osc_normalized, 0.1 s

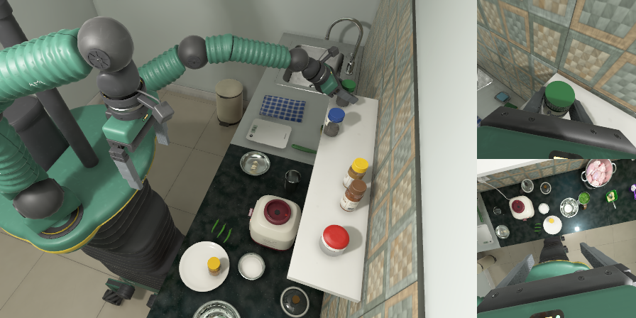R 379 -110 729, 0 0 -100, 0 -100 0, 110. L 792 486 532, 75 32 -58, 39 -92 0, 50. Camera 671 -418 1221, -19 59 -79, 95 30 0

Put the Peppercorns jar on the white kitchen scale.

[0.000, 0.000, 0.000, 0.000, 0.000, 0.000, -1.00, -0.008, -0.003, 0.013, 0.000, 0.000, 0.000, 0.28]
